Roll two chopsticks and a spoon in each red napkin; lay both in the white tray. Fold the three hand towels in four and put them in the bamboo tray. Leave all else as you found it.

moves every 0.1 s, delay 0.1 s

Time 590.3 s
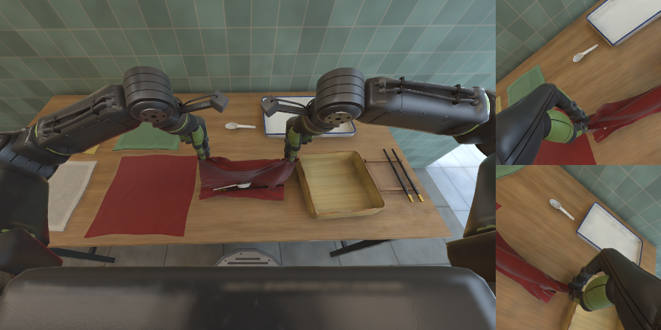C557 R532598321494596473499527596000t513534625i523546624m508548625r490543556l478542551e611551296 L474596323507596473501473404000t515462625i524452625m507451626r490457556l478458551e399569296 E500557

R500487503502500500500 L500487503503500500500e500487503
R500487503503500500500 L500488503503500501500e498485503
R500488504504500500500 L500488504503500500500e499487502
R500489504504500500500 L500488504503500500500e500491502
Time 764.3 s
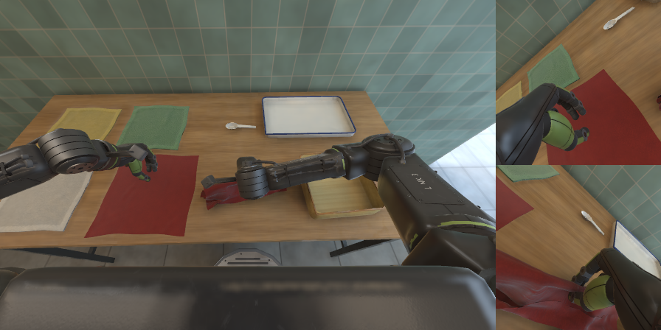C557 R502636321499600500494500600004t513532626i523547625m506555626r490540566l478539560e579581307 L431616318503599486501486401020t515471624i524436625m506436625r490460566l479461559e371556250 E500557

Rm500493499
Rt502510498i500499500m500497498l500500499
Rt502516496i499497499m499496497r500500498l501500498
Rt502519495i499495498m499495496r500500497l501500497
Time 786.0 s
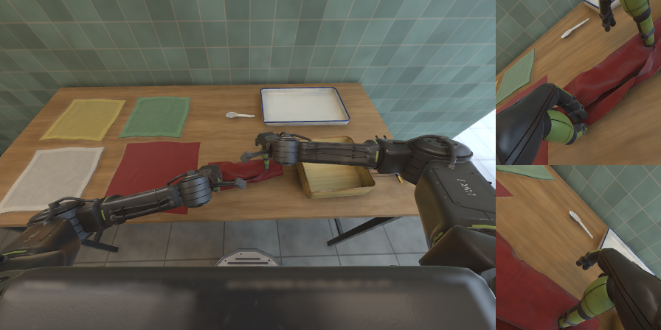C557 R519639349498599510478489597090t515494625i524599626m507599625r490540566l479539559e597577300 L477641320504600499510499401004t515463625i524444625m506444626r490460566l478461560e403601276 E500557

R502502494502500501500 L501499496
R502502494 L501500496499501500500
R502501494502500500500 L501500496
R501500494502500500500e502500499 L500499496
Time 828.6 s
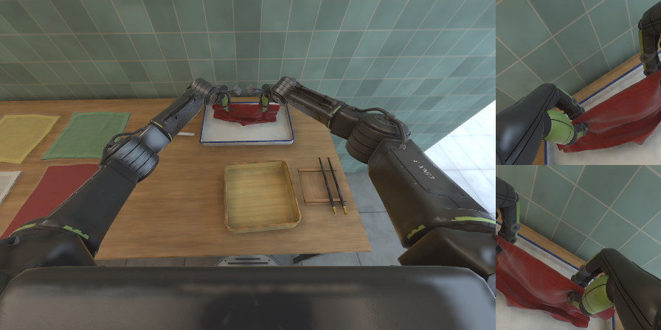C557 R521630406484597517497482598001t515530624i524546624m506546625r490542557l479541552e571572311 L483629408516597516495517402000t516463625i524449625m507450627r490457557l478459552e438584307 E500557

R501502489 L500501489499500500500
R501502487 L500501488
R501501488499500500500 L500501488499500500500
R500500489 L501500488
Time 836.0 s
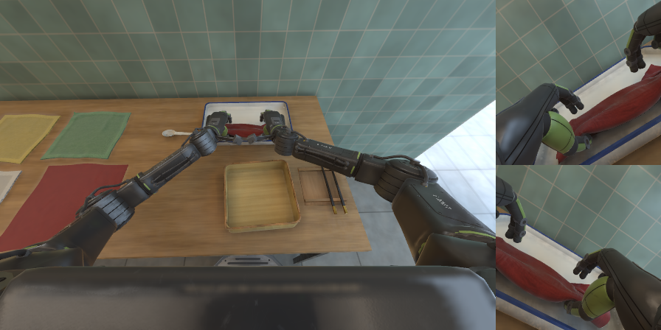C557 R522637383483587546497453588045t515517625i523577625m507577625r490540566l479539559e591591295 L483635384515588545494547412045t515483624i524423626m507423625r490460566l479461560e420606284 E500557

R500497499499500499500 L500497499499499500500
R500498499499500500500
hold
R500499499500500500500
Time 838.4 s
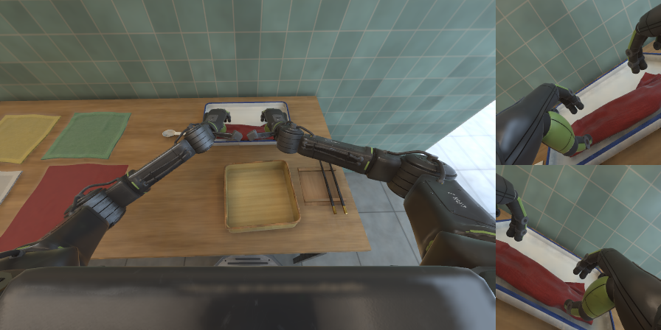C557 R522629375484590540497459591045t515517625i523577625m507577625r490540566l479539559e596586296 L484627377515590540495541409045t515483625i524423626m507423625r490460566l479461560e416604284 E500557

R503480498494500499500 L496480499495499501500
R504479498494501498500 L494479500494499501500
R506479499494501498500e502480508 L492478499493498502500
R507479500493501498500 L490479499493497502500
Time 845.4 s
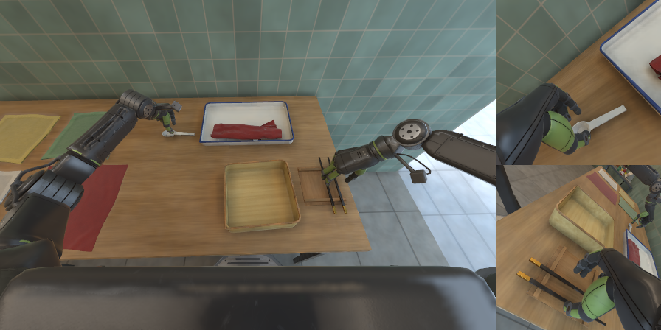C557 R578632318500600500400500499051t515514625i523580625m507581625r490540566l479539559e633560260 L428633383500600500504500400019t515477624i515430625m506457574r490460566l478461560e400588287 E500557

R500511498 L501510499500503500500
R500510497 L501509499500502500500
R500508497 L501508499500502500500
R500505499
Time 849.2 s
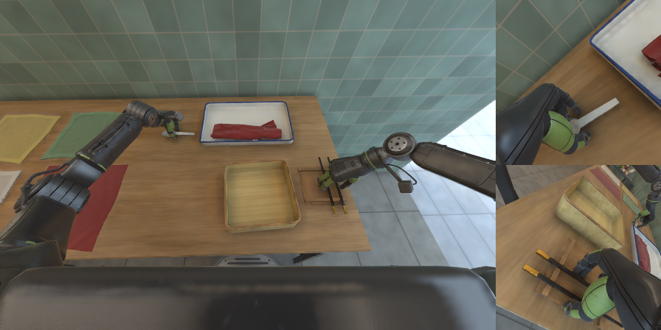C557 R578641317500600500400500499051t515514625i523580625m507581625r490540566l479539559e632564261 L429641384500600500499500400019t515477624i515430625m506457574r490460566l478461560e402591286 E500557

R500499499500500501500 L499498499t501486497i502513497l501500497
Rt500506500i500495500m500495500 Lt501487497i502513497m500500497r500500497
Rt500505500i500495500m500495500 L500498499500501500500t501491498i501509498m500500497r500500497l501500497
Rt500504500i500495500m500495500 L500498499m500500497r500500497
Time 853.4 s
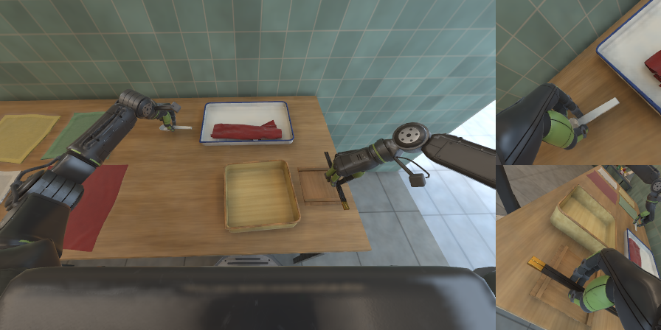C557 R578633317500600500400500500010t515534624i523559625m506560625r490543556l478541551e634561258 L429632383500600500499500400003t515466623i516440624m507455563r490457556l478458551e400588287 E500557

R496486505500507500500 L507489492
R495484506500509500500t501515495 L509486490501499499500
R494483507500510500500 L510485490
R494482507500511499500 L511485489500500500500
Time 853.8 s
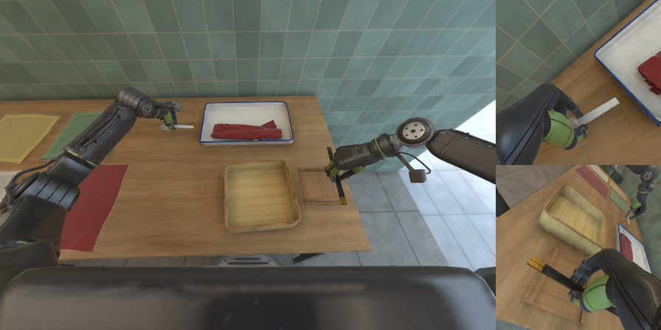C557 R576626320500600500401500513010t514534624i523559625m506560625r490543556l478541551e634559258 L433627380500600501500501400003t515466623i516440624m507455563r490457556l478458551e398587285 E500557

R494482507500511499500 L511485489
R494483507501511500500 L511486489
R494485507501512500500 L511487488
R494487507500513500500 L511488488
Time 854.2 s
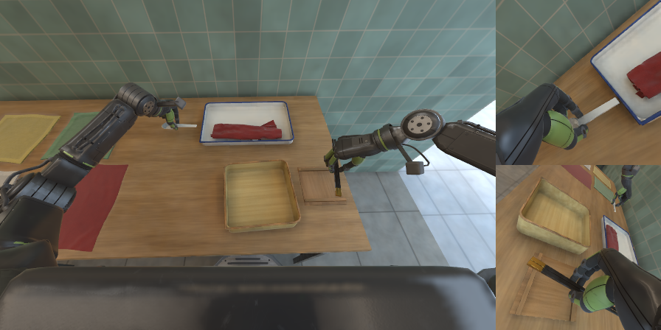C557 R574620323500600500404500527010t514534624i523559625m506560625r490543556l478541551e634558257 L437622376500600500500500400003t515466623i516440624m507455563r490457556l478458551e398587285 E500557

R493489507500513500500 L511491488
R492492507500512500500 L512494487
R492494506500512500500 L512495487500500499500
R493495506501513500500 L511496487
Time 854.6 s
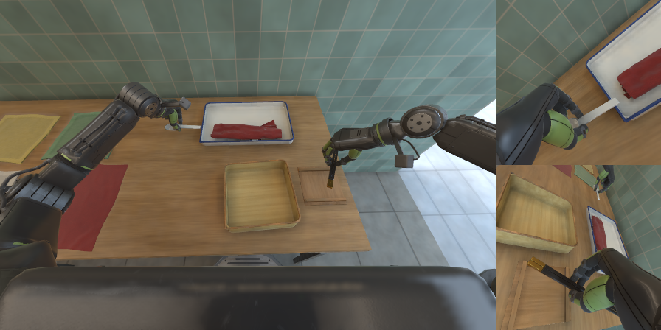C557 R570616327500600499412501547010t514534624i523559625m506560625r490543556l478541551e634557258 L443619370500600500500500400003t515466623i516440624m507455563r490457556l478458551e397587284 E500557

R493495506501514500500 L511496487
R493495506500514500500 L512497486
R492496506500514500500 L512497487
R492496506501514500500 L511496487e500499500
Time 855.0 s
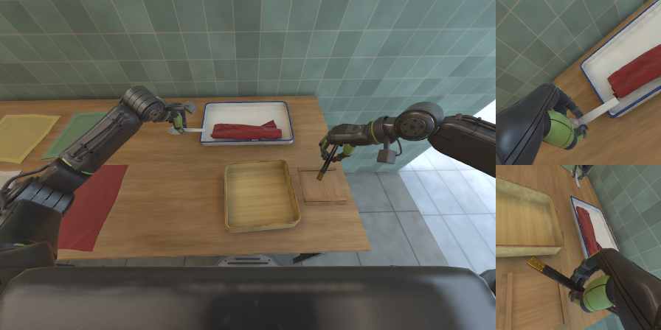C557 R568615330500600500422500563010t514534624i523559625m506560625r490543556l478541551e634557259 L447618365500600500500500400003t515466623i516440624m507455563r490457556l478458551e397588283 E500557

R492496506501514500500 L511496487e500499501
R492496506500514500500e497499509 L511497486e501501501
R492496505500514500500 L511497486
R492496505501514500500m500493496 L511497487
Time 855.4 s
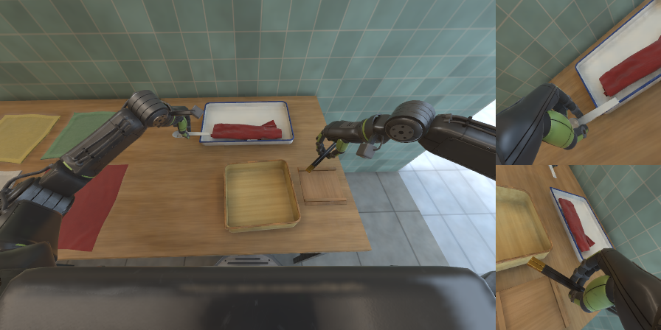C557 R564613333500600500437500578010t514534624i523559625m506560625r490543556l478541551e633557262 L452617359500600500500500400003t515466623i516440624m507455563r490457556l478458551e397588283 E500557

R492497505500514500500 L511497487
R493497505500514500500t502514496m500493497 L510497487
R493497504501513500500 L510498488
R493497504501513500500 L509499488
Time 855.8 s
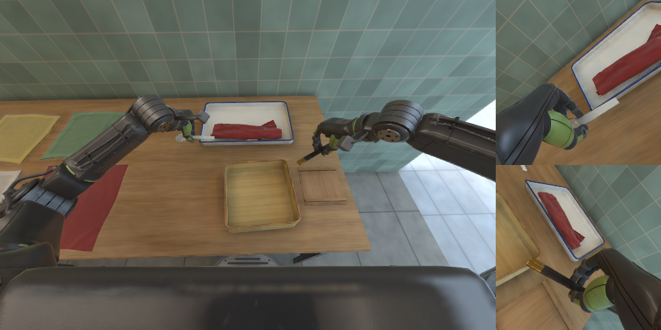C557 R561613336500600500454500589010t514534624i523559625m507560625r490543556l478541551e631558266 L457616354500600501500501400003t515466623i516440624m507455563r490457556l478458551e397589283 E500557

R492497504500513500500t502515495 L509498487
R492497503500512500500 L509498488
R493497502500512500500 L508498489
R493498502500512500500 L508498489
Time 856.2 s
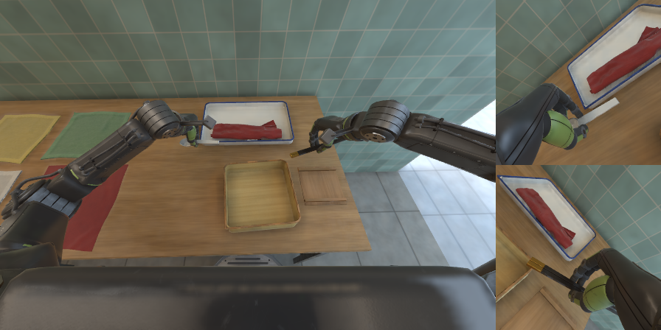C557 R558612338500600500474500597010t514534624i523559625m507560625r490543556l478541551e628561272 L462616348500600501500501400003t515466623i516440624m507455563r490457556l478458551e399591283 E500557

R493498502500511500500 L507498489
R494498502500510500500 L507498490
R494498502501510500500 L507499490
R494499501501510499500 L506499490
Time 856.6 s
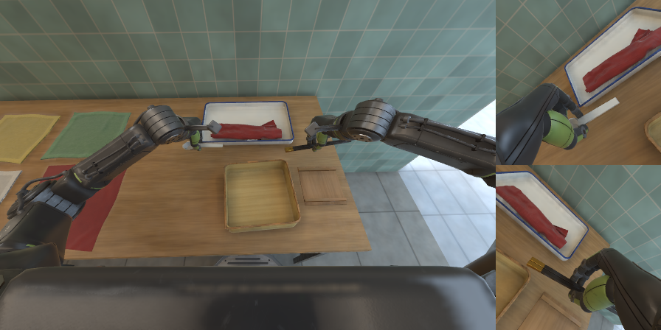C557 R556612339500600500488500599010t514534624i523559625m507560625r490543556l478541551e626562276 L465616345500600501500501400003t515466623i516440624m507455563r490457556l478458551e400592283 E500557

R494499500500509499500 L505499492
R496499500500505500500 L503499495
hold
hold
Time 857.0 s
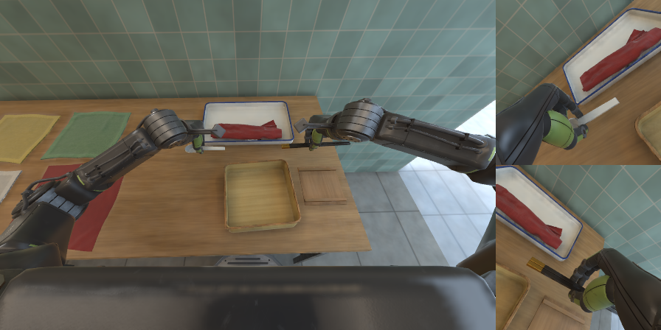C557 R554612340500600500499500600010t514534624i523559625m507560625r490543556l478541551e623564281 L466616342500600501500501400003t515466623i516440624m507455563r490457556l478458551e401593283 E500557

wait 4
Lt502489497 B500501500
B499503500
B499504500
L499499498500500499500 B499505500
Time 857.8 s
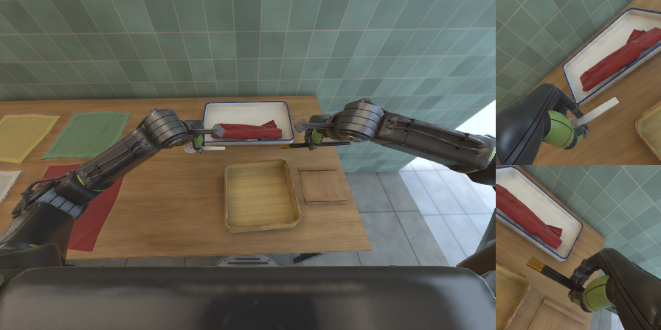C557 R554612340500600500499500600010t514534624i523559625m507560625r490543556l478541551e622564280 L466616342500600500500500400003t516466623i516440624m507455563r490457556l478458551e400593283 E500557

B499506500
B498507500
B498508500
Rt503515496 L499499499 B498509501
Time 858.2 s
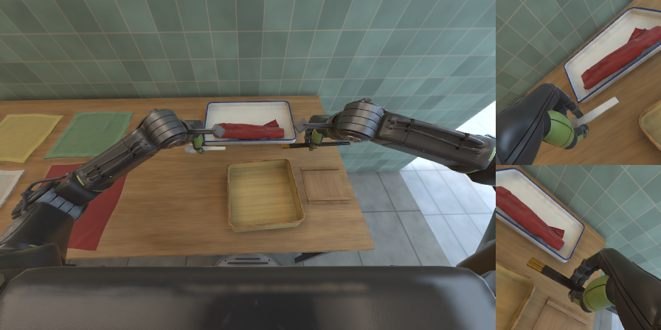C557 R554612340500600500499500600010t514534624i523559625m507560625r490543556l478541551e623564281 L467616342501600500500500400003t516466623i516440624m507455563r490457556l478458551e401593283 E500557

B498510501
B498510500
Rt502515495 B498510500
Rm499493497 B497510500
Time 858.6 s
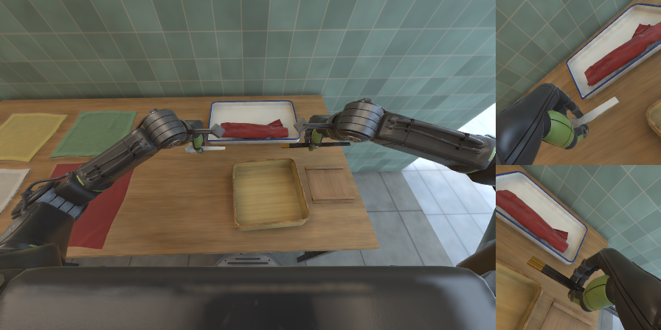C557 R554612340500600500499500600010t515534625i523559625m507559625r490543556l478541551e622564281 L467616342501600500500500400003t516466623i516440624m507455563r490457556l478458551e400593283 E500557

B497510500
B498509500
B498509500
Rt501515495 B498509500
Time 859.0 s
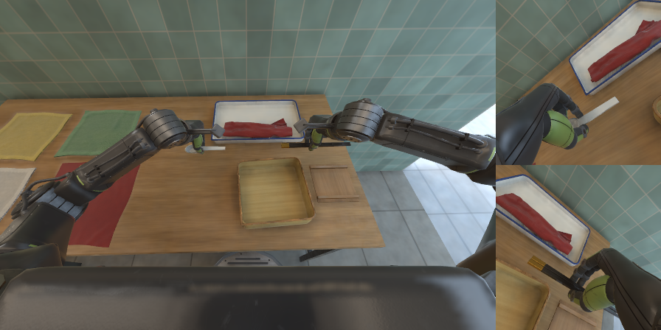C557 R554612340500600500498500600010t515534625i523559625m506559625r490543556l478541551e623564281 L467616342501600500500500400003t516466623i516440624m507455563r490457556l478458551e401593283 E500557

B498508500
B498507501
B499506501
B499505500
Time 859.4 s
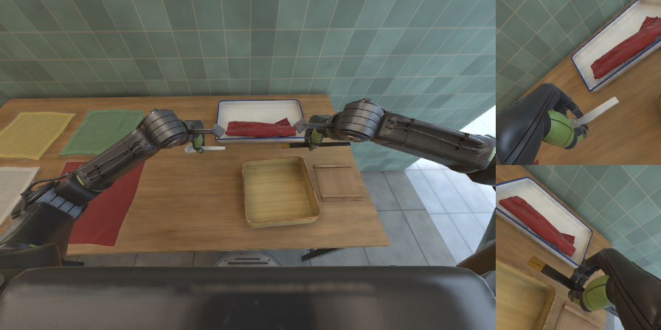C557 R554612340500600500499500600010t515534625i523559625m506559625r490543556l478541551e623564281 L467616342501600500500500400003t516466623i516440624m507455563r490457556l478458551e401593283 E500557

B499504500
B499503500
hold
B500501500
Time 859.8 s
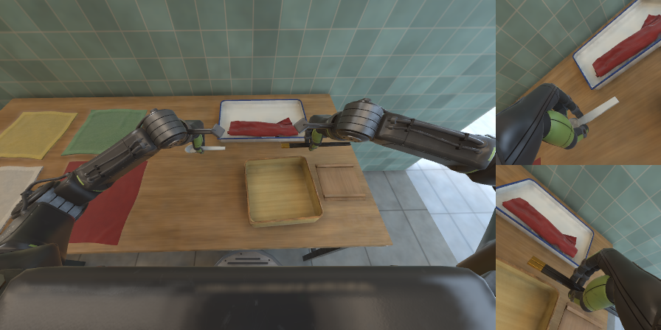C557 R554612340500600500499500600010t515534625i523559625m506559625r490543556l478541551e623564281 L467616342501600500500500400003t516466623i516440624m507455563r490457556l478458551e401593283 E500557

B500501500
B500502500
B499504500
B499506500
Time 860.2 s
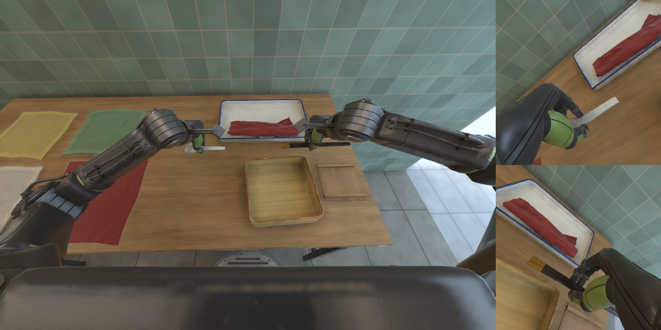C557 R554612340500600500498500600010t515534625i523559625m506559625r490543556l478541551e622564281 L466616342500600500500500400003t516466623i516440624m507455563r490457556l478458551e400593283 E500557

B498506500
B498507500
B498508500
B498509500
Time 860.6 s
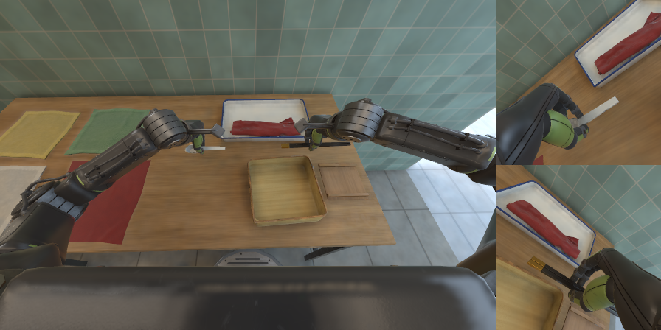C557 R554612340500600500499500600010t515534625i523559625m506559625r490543556l478541551e623564281 L467616342500600500500500400003t516466623i516440624m507455563r490457556l478458551e401593283 E500557

B498509500
Rt501515495 B498510501
B498510501
B498510500
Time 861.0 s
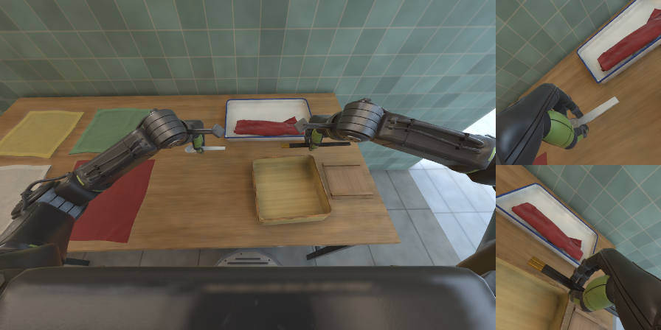C557 R554612340500600500499500600010t515534625i523559625m506560625r490543556l478541551e622564280 L466616342500600500500500400003t516466623i516440624m507455563r490457556l478458551e400593283 E500557

B498510500
B498509500
B498509500
B498508500
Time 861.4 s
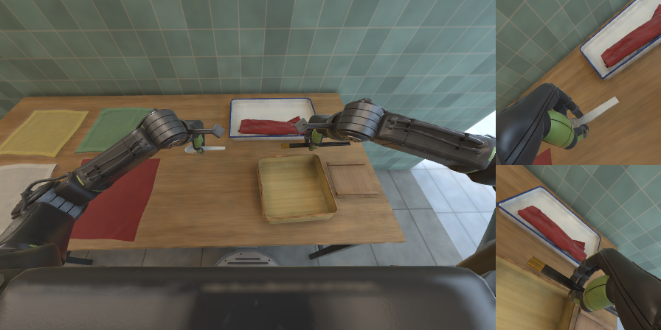C557 R554612340500600500499500600010t515534625i523559625m506560625r490543556l478541551e623564281 L467616342501600500500500400003t516466623i516440624m507455563r490457556l478458551e401593283 E500557

B498508500
B498507500
B498506500
B499504501
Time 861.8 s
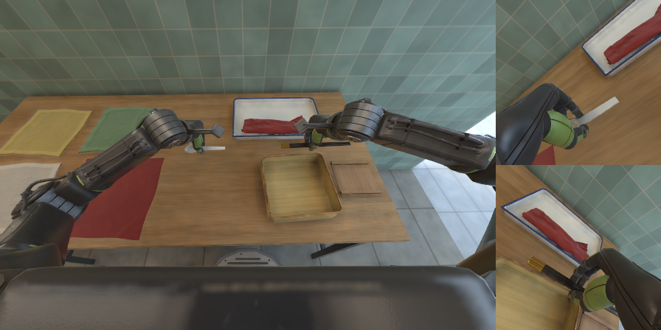C557 R554612340500600500498500600010t515534625i523559625m506560625r490543556l478541551e623564281 L466616342501600500500500400003t516466623i516440624m507455563r490457556l478458551e401593283 E500557

B500503500
hold
hold
B499501501
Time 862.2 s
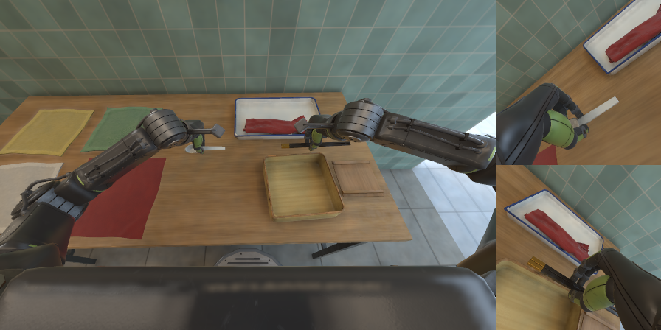C557 R554612340500600500499500600010t515534625i523559625m506560625r490543556l478541551e623564281 L467616342501600500500500400003t516466623i516440624m507455563r490457556l478458551e401593283 E500557

B499502501
B499504500
B499505500
B499506500
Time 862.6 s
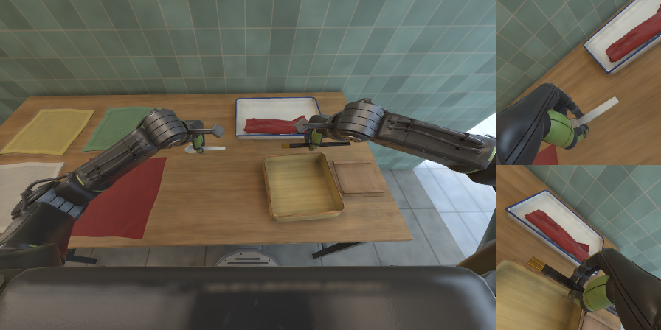C557 R554612340500600500498500600010t515534625i523559625m506560625r490543556l478541551e622564281 L466615342500600500500500400003t516466623i516440624m507455563r490457556l478458551e400593283 E500557

B498507500
B498508500
B498509500
B498509500
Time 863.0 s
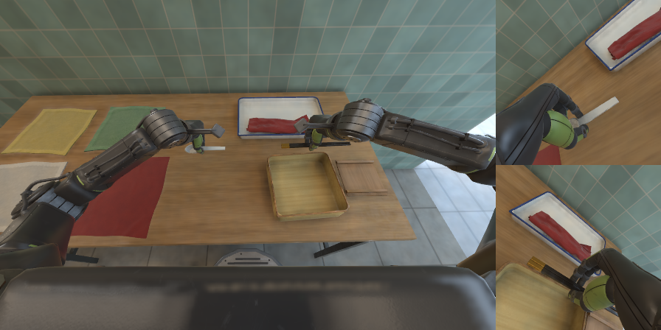C557 R554612340500600500498500600010t515534625i523559625m506560625r490543556l478541551e622564281 L466616342500600500500500400003t516466623i516440624m507455563r490457556l478458551e400593283 E500557

B498510500
Rt501515495 B498510501
B498510500
B497510500
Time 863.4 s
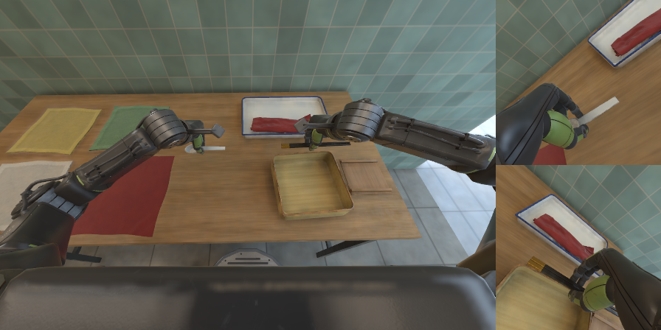C557 R554612340500600500499500600010t514534625i523559625m506560625r490543556l478541551e622564281 L466616342500600500500500400003t516466623i516440624m507455563r490457556l478458551e401593283 E500557

B497510500
B498509501
B499508500
B498507500
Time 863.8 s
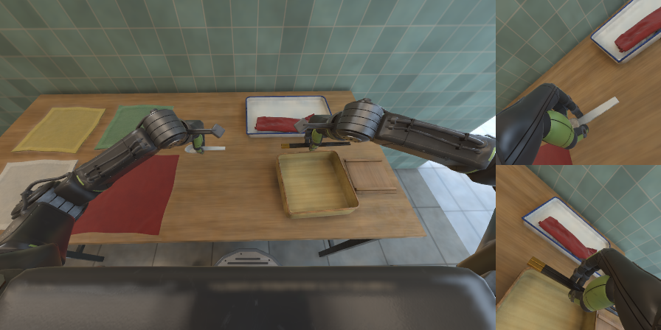C557 R554612340500600500498500600010t514534625i523559625m506560625r490543556l478541551e623564281 L467616342501600500500500400003t516466623i516440624m507455563r490457556l478458551e401593283 E500557

B498507500
B499506500
B499504500
B499503500
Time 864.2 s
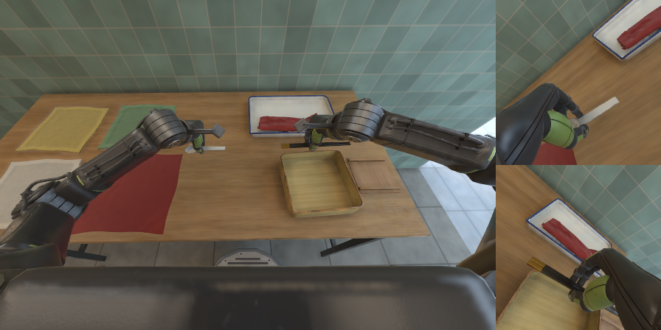C557 R554612340500600500498500600010t514534625i523559625m506560625r490543556l478541551e623564281 L466616342501600500500500400003t516466623i516440624m507455563r490457556l478458551e401593283 E500557

hold
hold
B500501500
B500502500
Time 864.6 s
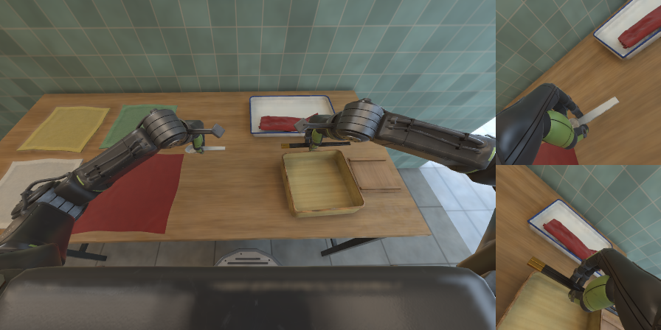C557 R554612340500600500499500600010t514534625i523559625m506560625r490543556l478541551e622564281 L466616342501600500500500400003t516466623i516440624m507455563r490457556l478458551e401593283 E500557

B499504500
B499505501
B499506501
R499498499 B498507500
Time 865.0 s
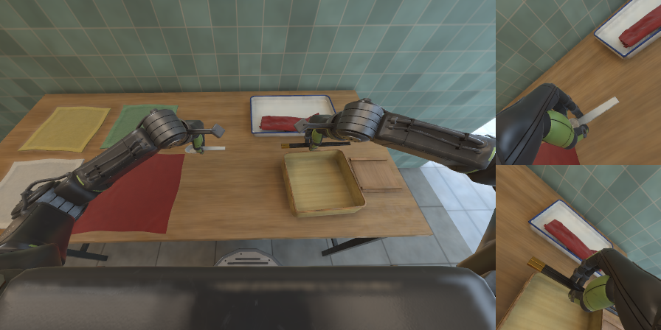C557 R554612340500600500498500600010t514534625i523559625m506560625r490543556l478541551e622564281 L466616342500600500500500400003t516466623i516440624m507455563r490457556l478458551e400593283 E500557

B498508500
Rm500494497 B498508500
B498509500
B498510500
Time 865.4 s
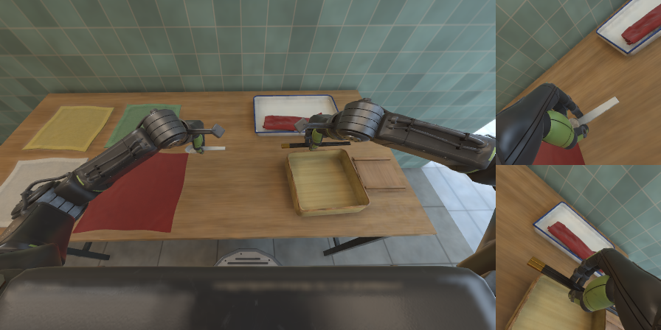C557 R554612340500600500499500600010t514534625i523559625m506560625r490543556l478541551e622564281 L466616342500600500500500400003t516466623i516440624m507455563r490457556l478458551e400593283 E500557

B498510500
B497510500
Lt500488496i501510497 B497510500
B498510501
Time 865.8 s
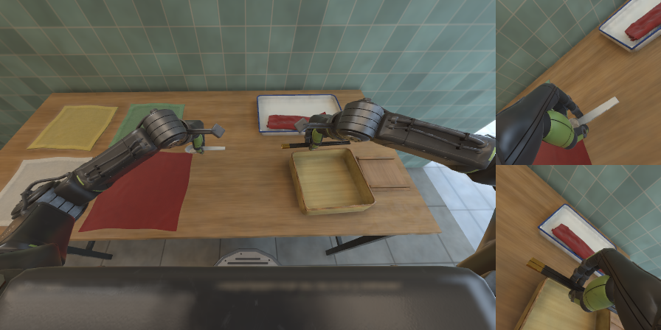C557 R554612340500600500499500600010t514534625i523559625m507560625r490543556l478541551e623564280 L466616342501600500500500400003t516466623i516440624m507455563r490457556l478458551e401593283 E500557

B498509501
Li502512496 B498508500
B498508500
B499507500
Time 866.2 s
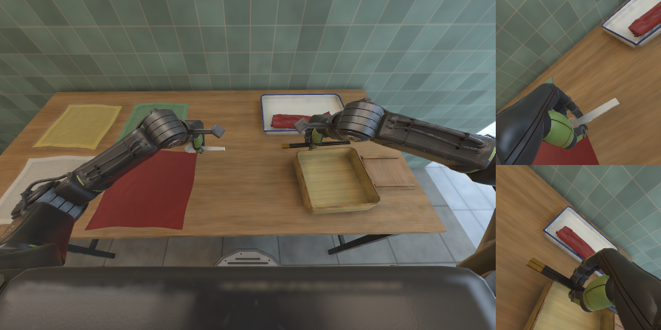C557 R554612340500600500499500600010t514534625i523559625m507560625r490543556l478541551e622564281 L467616342501600500500500400003t514466623i516440625m507455563r490457556l478458551e400593283 E500557

B499506500
B499505500
B499504500
Rt502515495 B499503500
